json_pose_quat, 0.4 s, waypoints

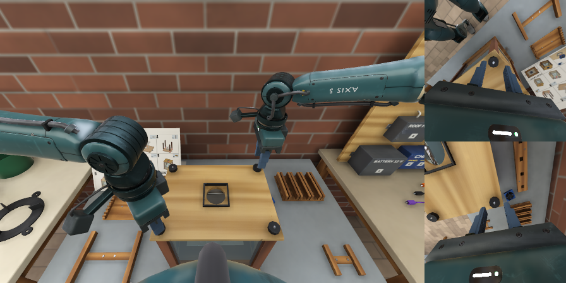R 461 -141 353, 0 0 -100, 100 -2 0, 38. L 281 125 354, 0 0 -100, 78 63 0, 38. Base. Head 0 40. Camera 114 0 709, 77 0 -64, 0 -100 0
{"right": {"position": [0.461, -0.141, 0.353], "rotation": [0.000, 0.713, 0.701, 0.003], "gripper": 0.038}, "left": {"position": [0.281, 0.125, 0.354], "rotation": [0.000, 0.429, 0.903, 0.000], "gripper": 0.038}, "base": [0.000, 0.000, 0.000], "head": [0.001, 0.698]}

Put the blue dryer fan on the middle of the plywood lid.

{"right": {"position": [0.475, -0.159, 0.361], "rotation": [-0.001, 0.549, 0.836, 0.003], "gripper": 0.076}, "left": {"position": [0.290, 0.151, 0.365], "rotation": [0.002, 0.210, 0.978, 0.000], "gripper": 0.044}, "head": [0.003, 0.698]}
